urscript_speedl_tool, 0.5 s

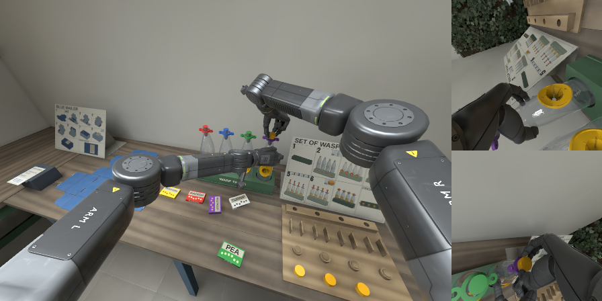R 188 335 567, 0 100 0, 86 0 52, 24, tips 14 28 124, 24 66 125, 7 68 125, -9 41 57, -21 40 52. L 189 439 559, 25 37 89, -96 0 27, 53, tips 15 -13 125, 24 -82 126, 6 -80 125, -10 -43 56, -22 -41 51. Base. Head 0 36. Camera 644, 0 59 80, 100 0 0

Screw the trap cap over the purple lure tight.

speedl(in_tool([-0.001, -0.002, 0.001, 0.02, 0.00, -0.84]), a=5) # right
rq_move(160) # right
set_thumb([0.002, -0.019, 0.001]) # right
set_index([0.001, 0.019, 0.001]) # right
set_middle([0.000, 0.015, 0.001]) # right
set_ring([0.000, 0.000, 0.004]) # right
set_little([0.000, 0.000, 0.004]) # right
speedl(in_tool([0.000, 0.000, 0.000, 0.00, 0.00, 0.00]), a=5) # left
rq_move(154) # left
set_thumb([0.000, 0.000, 0.000]) # left
set_index([0.000, 0.000, 0.000]) # left
set_middle([0.000, 0.000, 0.000]) # left
set_ring([0.000, 0.000, 0.000]) # left
set_little([0.000, 0.000, 0.000]) # left
set_base([0.000, 0.000, 0.000])
set_head([0.00, 0.00])
